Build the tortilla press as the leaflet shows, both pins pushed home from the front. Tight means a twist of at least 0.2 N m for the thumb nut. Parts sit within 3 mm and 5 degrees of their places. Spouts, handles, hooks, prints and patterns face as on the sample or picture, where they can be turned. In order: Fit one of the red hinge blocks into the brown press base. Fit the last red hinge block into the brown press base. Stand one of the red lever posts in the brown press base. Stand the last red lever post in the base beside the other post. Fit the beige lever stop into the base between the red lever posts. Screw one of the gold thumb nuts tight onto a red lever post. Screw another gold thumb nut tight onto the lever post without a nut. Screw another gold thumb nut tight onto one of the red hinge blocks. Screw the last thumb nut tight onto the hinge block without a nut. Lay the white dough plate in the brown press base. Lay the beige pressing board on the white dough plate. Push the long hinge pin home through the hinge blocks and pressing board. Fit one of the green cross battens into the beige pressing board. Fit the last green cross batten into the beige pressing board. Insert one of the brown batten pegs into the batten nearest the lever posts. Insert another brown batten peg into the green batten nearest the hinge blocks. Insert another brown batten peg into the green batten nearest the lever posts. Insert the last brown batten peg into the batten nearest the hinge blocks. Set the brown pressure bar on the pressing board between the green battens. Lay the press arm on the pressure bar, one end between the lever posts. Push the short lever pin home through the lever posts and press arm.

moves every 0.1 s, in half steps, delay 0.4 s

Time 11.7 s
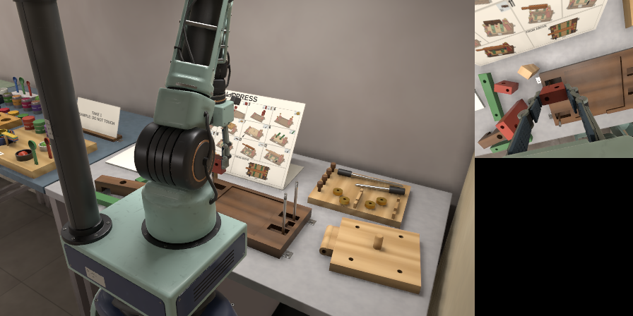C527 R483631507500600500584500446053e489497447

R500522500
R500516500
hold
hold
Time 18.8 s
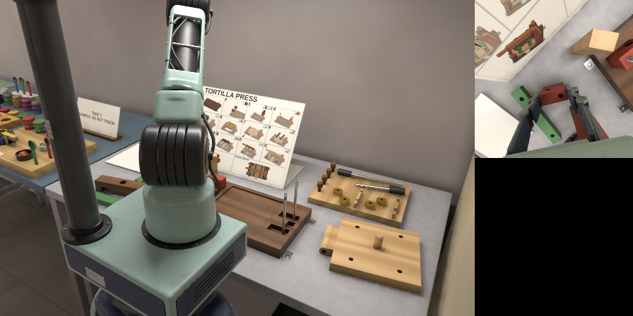C527 R454650534500600500552500414053e472520474

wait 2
R500484500
R500462500
R500436500e497464473
R502420499
R499412498
R501412497500502500500
R503412491500516500500
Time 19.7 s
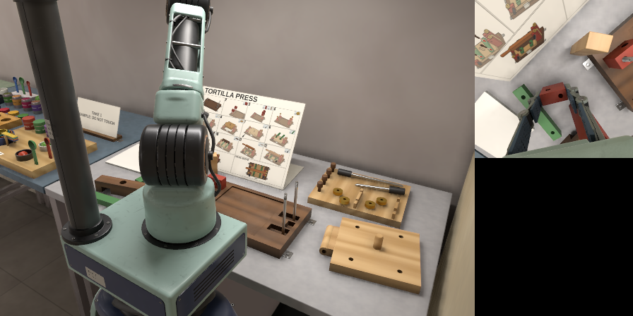C527 R454645534500600500552500414053e472515470

R506422477498532501500
R507448464498550501500
R511472455500566500500
R511494452500572500500
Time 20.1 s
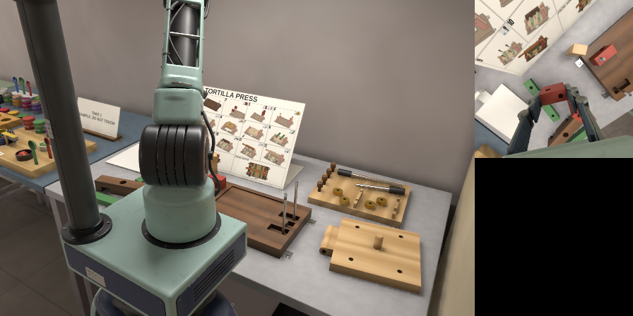C527 R454623533500600500547500412053e472505461

R513504451497572499500
R513508451497572499500
R511508452500572500500
R513508451500572500500
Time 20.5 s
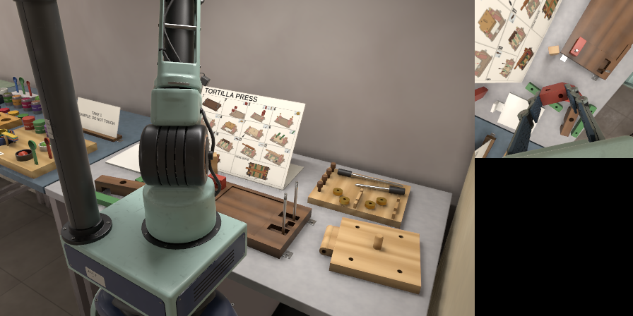C527 R456616524500600501503501400053e470497451

R512510449498572501500
R510510450498572501500
R511510452500572500500
R512510449500574500500
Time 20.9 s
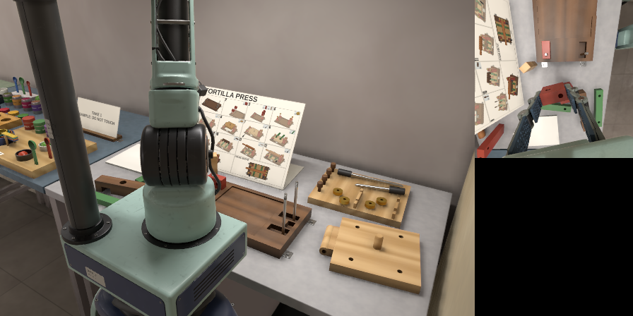C527 R458617514500600501456501410053e468493444

R513508451498570501500
R513508451497570499500
R512510449497574499500
R510510450500574500500
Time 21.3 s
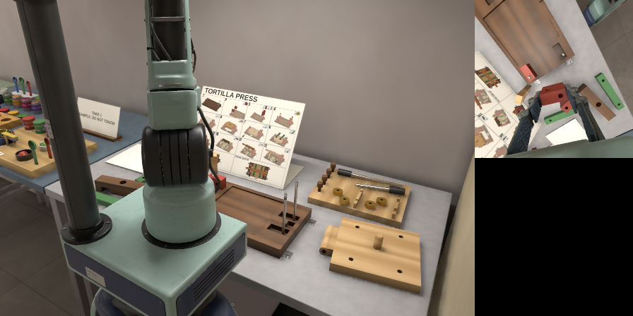C527 R461620503500600501415501448053e466490437

R513510451500574500500
R513512451498572501500e491492475
R511516455498568501500
R506524469499544498500
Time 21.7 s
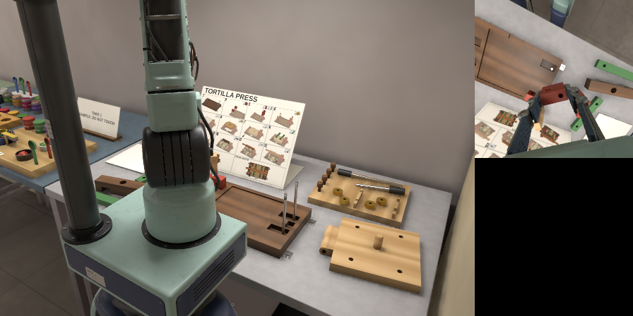C527 R463622492500600500400500500053e465487431

R504532485499518498500
R501522497
hold
R500500500500500500500
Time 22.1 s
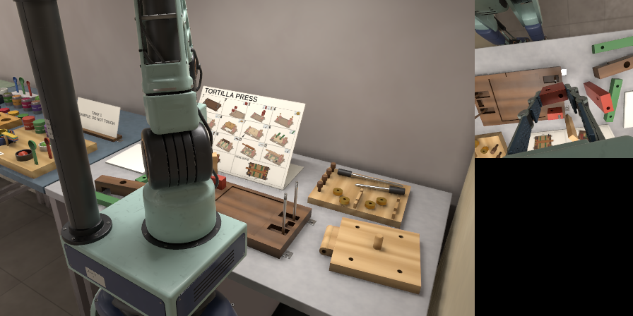C527 R466626481500600500414501551053e464486428

hold
R500500500
hold
hold
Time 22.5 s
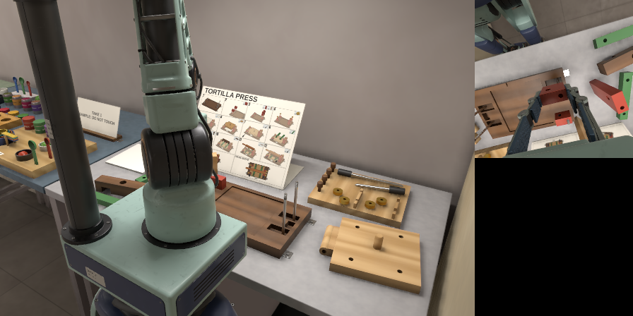C527 R466629481501600499415501553053e463487430

hold
R500504500
R500510500
R500512500
R500512500
R500514500499500503500
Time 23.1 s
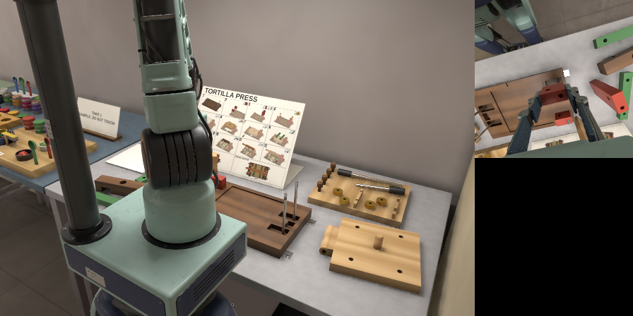C527 R466629481501600499415501553053e463487431

R500518500
R500518500
R499518498
R499514498
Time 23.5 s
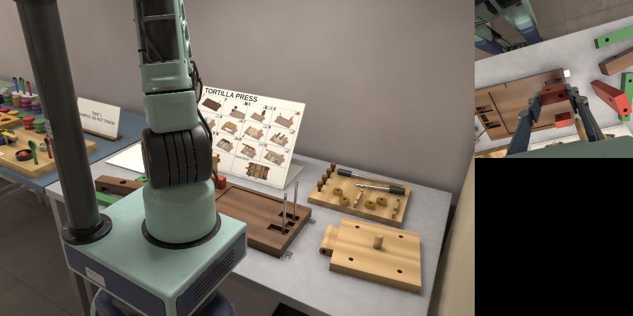C527 R466631481500600499415501553053e463488434

hold
hold
hold
R499514498
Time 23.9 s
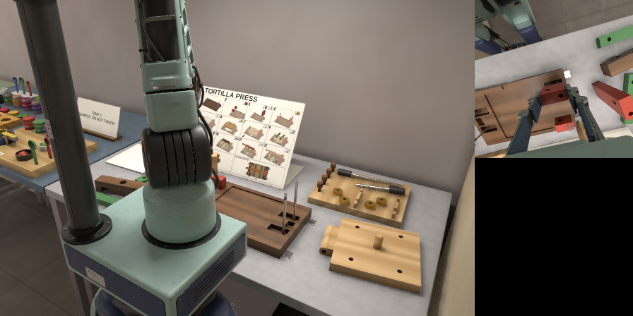C527 R466635481499600499415500553053e462490436

R499526498
R500536500
R499538498
R499536498
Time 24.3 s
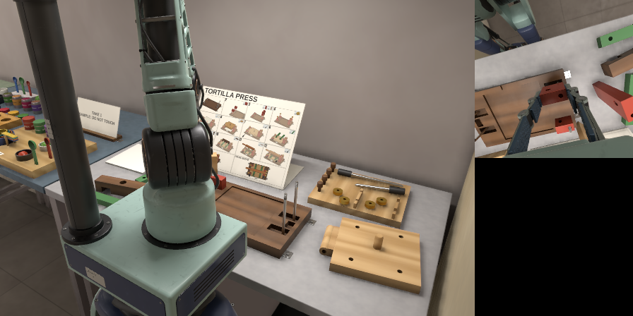C527 R466637481500600499415500553053e462490438

R499532498
R499528498
R500522500
R499514498
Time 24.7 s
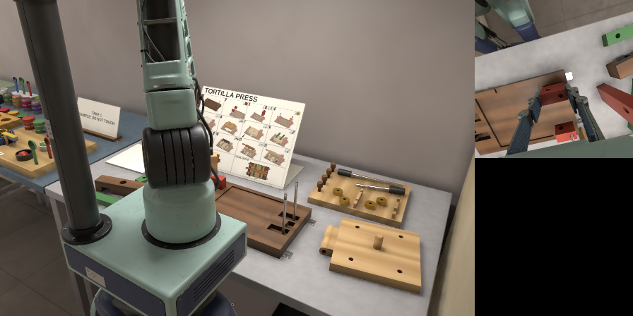C527 R466644481499600499415500553053e462494444

hold
hold
R500506500
R500502500
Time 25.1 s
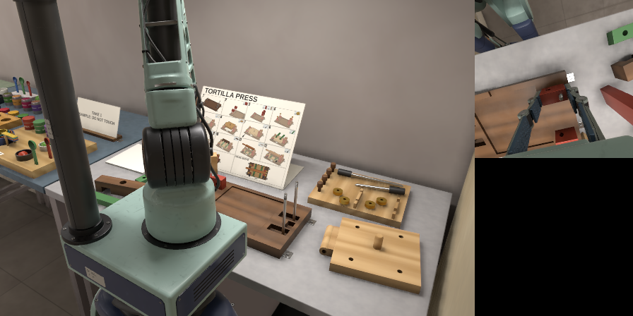C527 R466647481500600499415500553053e462496448

hold
hold
R499502498500500500517
hold
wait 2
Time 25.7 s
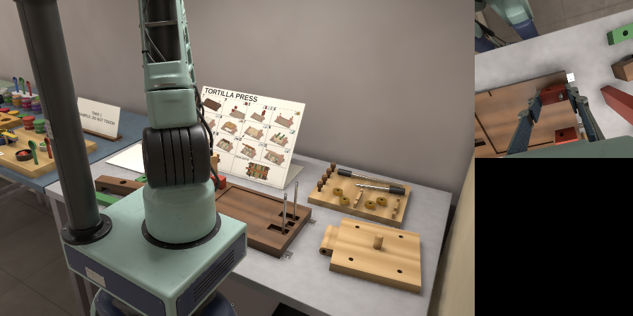C527 R466647481500600499415500553053e462496448

R501500502
hold
hold
hold
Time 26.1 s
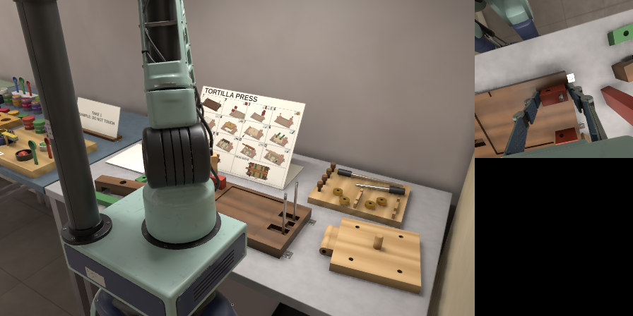C527 R466647481500600499415500553070e462496448

R500484500
R499466503
R500446514
R501432533
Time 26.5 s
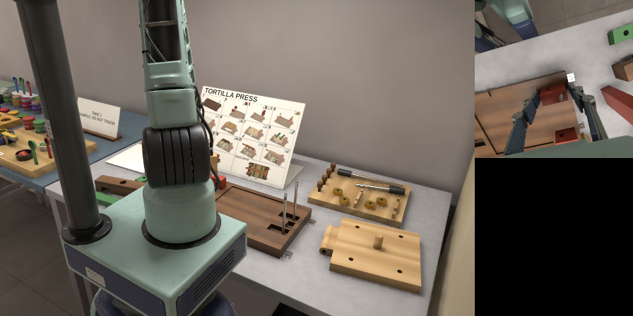C527 R466647481500600499415500553070e462496448

R499432556
R499438575
R500446579
R499450575
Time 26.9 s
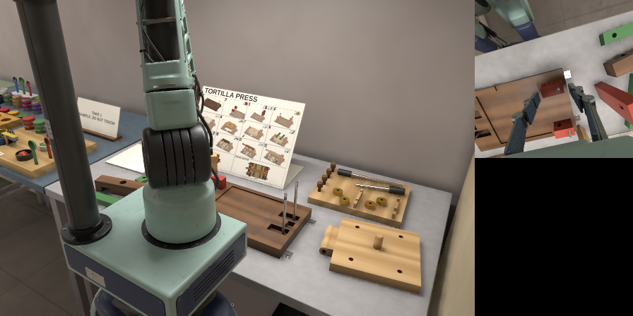C527 R466634486500600499415500553070e462491439

R499464553
R499476534
R499488517
hold
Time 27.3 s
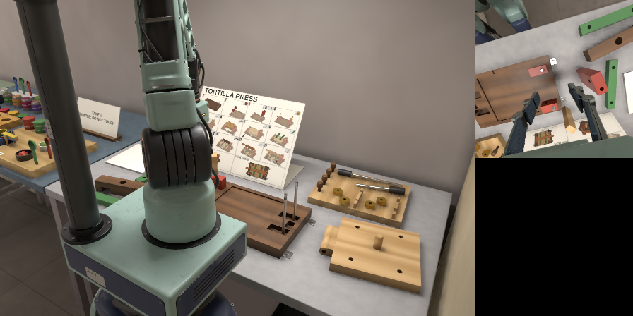C527 R466622502500600499415501553070e462491439

hold
hold
hold
B501503500
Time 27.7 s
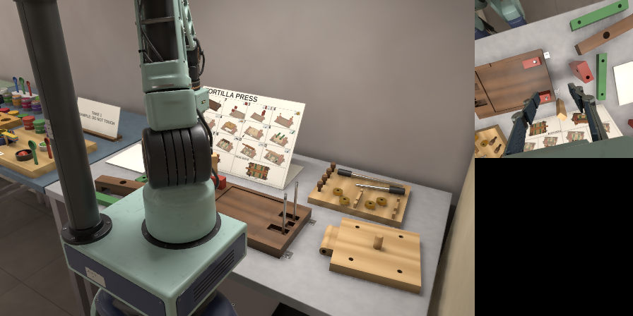C527 R466620505500600499415500553070e462492440

B502509501
B503516501
B503522502
B504526502
B505530502
B506532502
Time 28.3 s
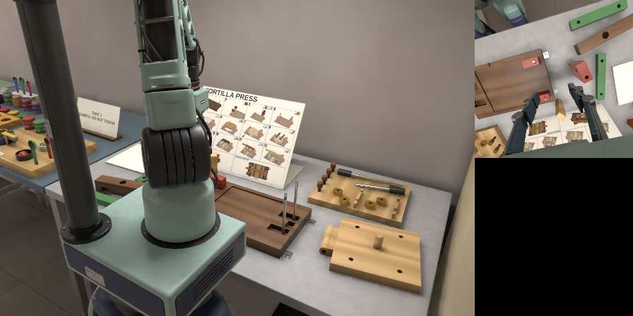C527 R464620507500600499415500553070e459492443

B506534503
B506534503
B506533502
B506531502
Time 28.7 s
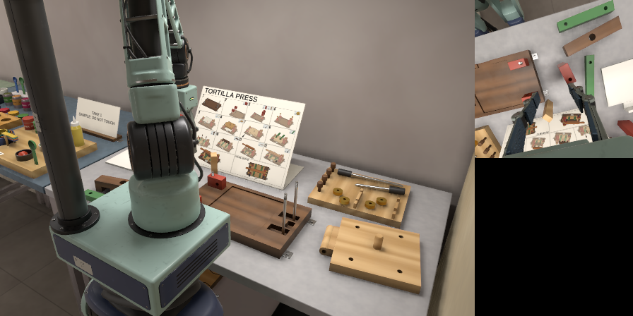C527 R453620516500600499415500552070e449492452

R501500502 B504526502
B503522502
B503516501
B502510501
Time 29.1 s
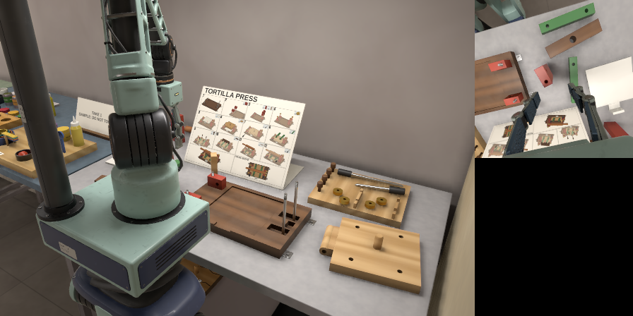C527 R443620526500600499414500552070e438492462

hold
hold
hold
hold
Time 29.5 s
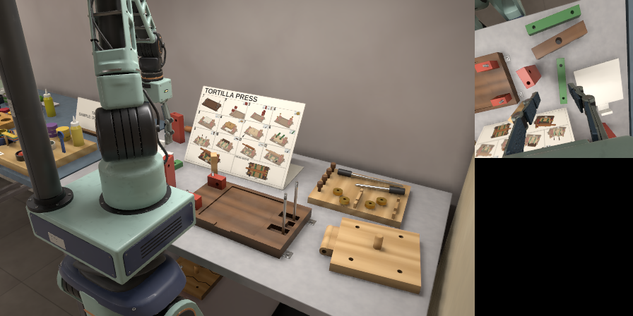C527 R435620532500600499414501551070e432492467

hold
hold
R502500518502492499477
R501500539503482498500
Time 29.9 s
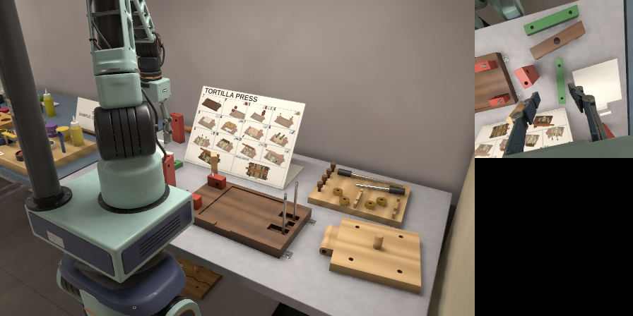C527 R435620532500600499414500551070e432492467

R501500565505470497500
R504500588508458497500
R506500603511450498500
R505500608511448498500
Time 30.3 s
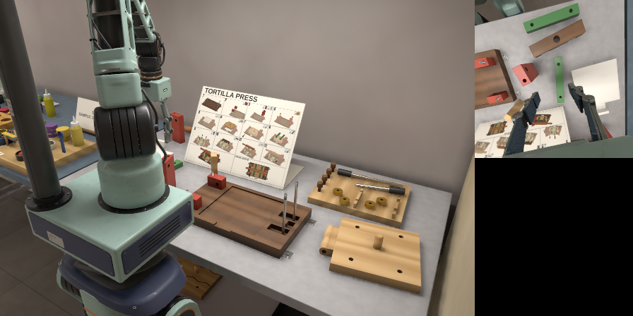C527 R435620536501600500411500545065e432493469

R504498611512448500500
R506498613513448501500
R506498613513448501500
R504498611514448503500
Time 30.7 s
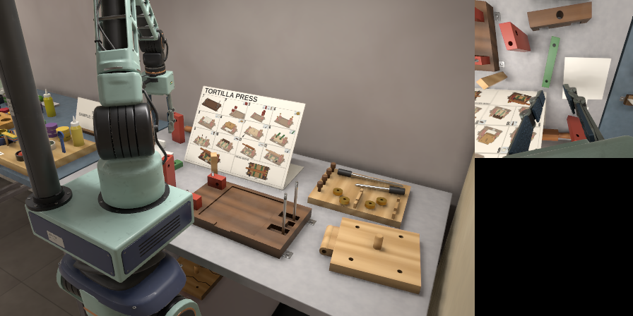C527 R436620560501600507400500507047e434500481

R504500614514446503500
R506500610512448504500
R505498604510450505500
R504498595510454505500
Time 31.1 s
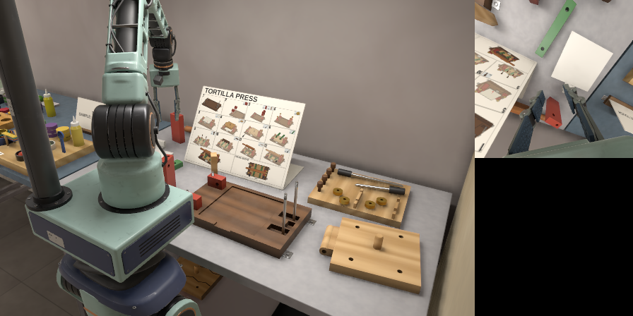C527 R438619585494599515406500467047e441511494

R502500574509466506500
R500500552506476506500
R501498528
hold
